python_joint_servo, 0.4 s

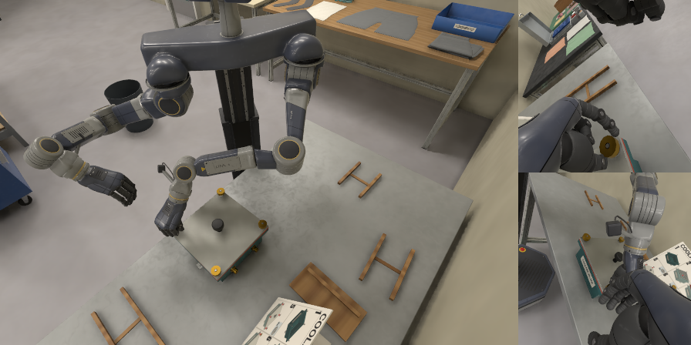R joints 107 70 -69 95 109 -109 -80, 267 -435 242, 0 -1 -100, 26 97 -1, 40, tips 15 19 124, 21 74 126, 4 74 125, -13 75 122, -28 76 109. L joints -29 71 -85 65 43 -61 52, 359 -310 128, 0 0 -100, -63 77 0, 6, tips -3 -31 124, 32 -59 126, 7 -44 69, -10 -42 62, -21 -41 56. Torso joints 674. Base. Camera 855 -88 916, -64 10 -76, 22 97 -5
right.servo_j([1.862, 1.221, -1.204, 1.660, 1.911, -1.907, -1.394])
right.gripper.move(0.040)
right.move_thumb(0.015, 0.019, 0.124)
right.move_index(0.021, 0.074, 0.126)
right.move_middle(0.004, 0.074, 0.125)
right.move_ring(-0.013, 0.075, 0.122)
right.move_little(-0.028, 0.076, 0.109)
left.servo_j([-0.515, 1.247, -1.484, 1.132, 0.745, -1.062, 0.905])
left.gripper.move(0.006)
left.move_thumb(-0.003, -0.031, 0.124)
left.move_index(0.032, -0.059, 0.126)
left.move_middle(0.007, -0.044, 0.069)
left.move_ring(-0.010, -0.042, 0.062)
left.move_little(-0.021, -0.041, 0.056)
torso.move(0.674)
base.move(0.000, 0.000, 0.000)

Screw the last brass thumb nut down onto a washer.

right.move_middle(0.004, 0.073, 0.125)
right.move_little(-0.028, 0.077, 0.109)
left.gripper.move(0.020)
left.move_thumb(0.014, -0.022, 0.124)
left.move_index(0.016, -0.069, 0.126)
left.move_middle(0.007, -0.044, 0.070)
left.move_ring(-0.010, -0.041, 0.061)
left.move_little(-0.021, -0.041, 0.057)
